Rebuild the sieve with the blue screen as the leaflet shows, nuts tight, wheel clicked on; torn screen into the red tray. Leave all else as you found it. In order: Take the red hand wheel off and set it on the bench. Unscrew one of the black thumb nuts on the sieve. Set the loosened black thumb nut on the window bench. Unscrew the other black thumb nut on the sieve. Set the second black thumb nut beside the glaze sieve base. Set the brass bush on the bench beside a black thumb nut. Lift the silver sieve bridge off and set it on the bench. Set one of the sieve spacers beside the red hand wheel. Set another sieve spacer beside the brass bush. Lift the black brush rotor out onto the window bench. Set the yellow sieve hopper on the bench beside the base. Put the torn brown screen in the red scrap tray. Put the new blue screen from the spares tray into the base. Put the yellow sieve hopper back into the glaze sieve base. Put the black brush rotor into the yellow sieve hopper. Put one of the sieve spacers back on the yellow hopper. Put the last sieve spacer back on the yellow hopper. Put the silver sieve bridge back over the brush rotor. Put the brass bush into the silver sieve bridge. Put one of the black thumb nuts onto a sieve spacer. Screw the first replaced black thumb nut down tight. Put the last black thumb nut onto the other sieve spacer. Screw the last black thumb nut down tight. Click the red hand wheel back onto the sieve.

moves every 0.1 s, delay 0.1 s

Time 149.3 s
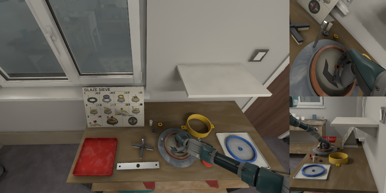C545 R549696335500600500482500598009t517529606i518562608m507544572r490540564l479539558e603606257

Rt501509497i502489496m500500497r500500497
R499499499m500500497r500500497l500500498
R499493499t501508496i502489495m500500497r500500497l500500498
R499486499
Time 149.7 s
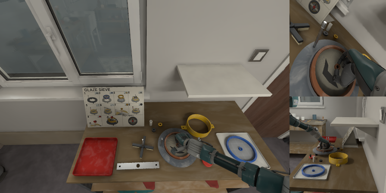C545 R549695335500600500482500598008t517530607i518562609m507544569r490540561l479540555e603606257

R499481499m500500497r500501497l500501498
R499480499
R499480499m500500497r500501497l500501498
R499480500
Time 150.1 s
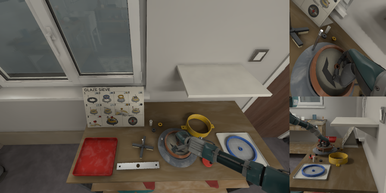C545 R549688334500600500482500598008t519530606i518562609m507544566r490541558l478541553e606602257

R499481500m500501498r500501498l500501498
R499481499
R499481499
R499481499t499507497m500501499r499502500
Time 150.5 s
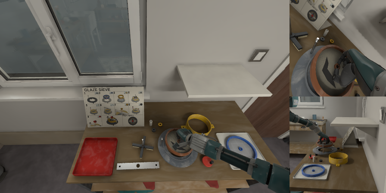C545 R549682335500600500482500598008t519530606i518562609m507545564r490542556l478542551e607599257

R499481499
R500481499e507486502
R499481499
R497479499
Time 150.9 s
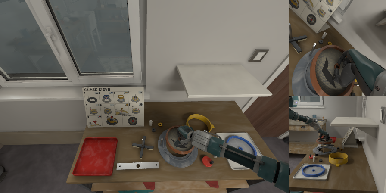C545 R549674335500600500482500598009t519530607i518562609m507546563r490543556l478542551e610595257

R486473497500497500500
R474467496500493500500
R459475494500491500500
R449488493500492500500
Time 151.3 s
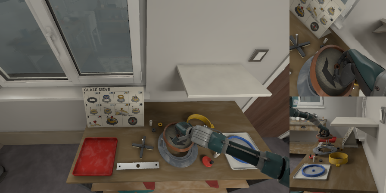C545 R543663334500600500476500597009t519530607i518562609m507546563r490543556l478542551e611592259

R443498492499493500500
R443499492500493500500
R444503492500493500500t498507496i502488493e472525521
R445506491500493500500e470524521
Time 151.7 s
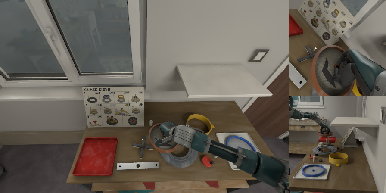C545 R518662330500600500465500594009t518530607i518562609m507546563r490543556l478542551e600604268

R445508492500492500500e467524520
R445510492500492500500e464524517
R445511492501493500500e462523516
R445512492500493500500
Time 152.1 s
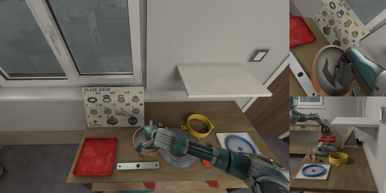C545 R496667328500600500456500590009t518530607i518562609m507546563r490543556l478542551e585613275

R445512492500493500500
R445511493500493500500
R446512492501493500500
R446513492501493500500e458511510
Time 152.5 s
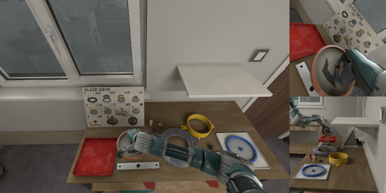C545 R478671325500600499448501586009t518530607i518562609m507546563r490543556l478542551e573619279

R446515492500492501500e457508510
R446515492500492501500e456507508
R447515492500493500500e455507505
R447514492501493500500e453505504
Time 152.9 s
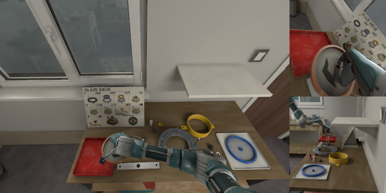C545 R456677322500600499439500580009t518530607i518562609m507546563r490543556l478542551e555624283

R447514493501493500500e452502503
R447515493500493501500e452500501
R450521493500492501500e453497500
R457526493500492500500e457491505
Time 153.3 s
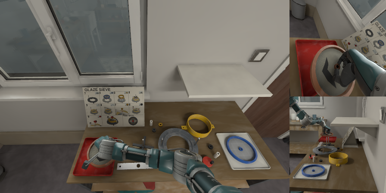C545 R435683320500600499432500573009t518530607i518562609m507546563r490543556l478542551e536625284

R473525496501494500500e471492505
R489518499e485496502
R499511499500499501500
R501505498
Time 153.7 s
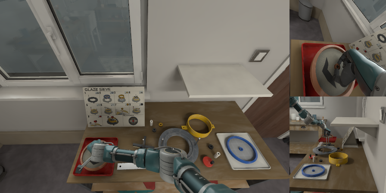C545 R426693318500600500427500568009t518530607i518562609m507546563r490543556l478542551e523622285

hold
hold
Rt498506497i502488492
hold
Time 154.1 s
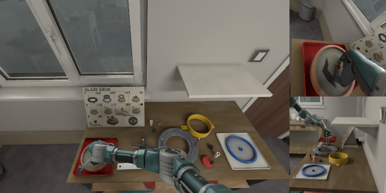C545 R426693318499600500427500568009t518530607i518562609m507546563r490543556l478542551e523622285

hold
hold
hold
hold
hold
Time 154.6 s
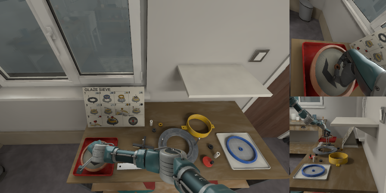C545 R426693318499600500427500568009t517530607i518562608m507546563r490543556l478542551e523623285

R500505502500500497500
R500511505500500495500
R500516505
R500517502
R501519499
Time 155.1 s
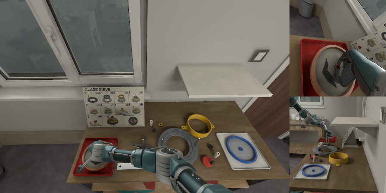C545 R426697320504600500427503568009t517530607i518562608m507546563r490543556l478542551e519622284

R500518498
R500513499
R500508500
hold
